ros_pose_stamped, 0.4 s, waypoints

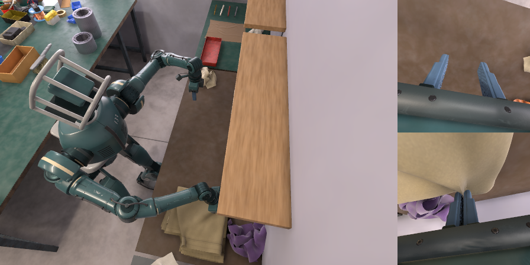R 696 3 850, 55 15 -82, -26 97 0, 2. L 311 457 1002, 0 0 -100, -26 97 0, 50. Base. Camera 681 -281 1929, -23 48 -85, 90 43 0
right_pose: {position: {x: 0.6958, y: 0.0028, z: 0.8496}, orientation: {x: -0.123, y: 0.946, z: 0.039, w: 0.298}}
right_gripper: {position: 0.0024}
left_pose: {position: {x: 0.3109, y: 0.4568, z: 1.0020}, orientation: {x: -0.129, y: 0.992, z: 0.002, w: 0.003}}
left_gripper: {position: 0.0504}
base: {forward: 0.0000, left: 0.0000, turn_left: 0.000}

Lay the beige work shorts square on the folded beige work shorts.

right_pose: {position: {x: 0.6972, y: 0.0210, z: 0.8517}, orientation: {x: -0.123, y: 0.947, z: 0.040, w: 0.294}}
right_gripper: {position: 0.0037}
left_pose: {position: {x: 0.3110, y: 0.4570, z: 1.0018}, orientation: {x: -0.129, y: 0.992, z: 0.002, w: 0.003}}
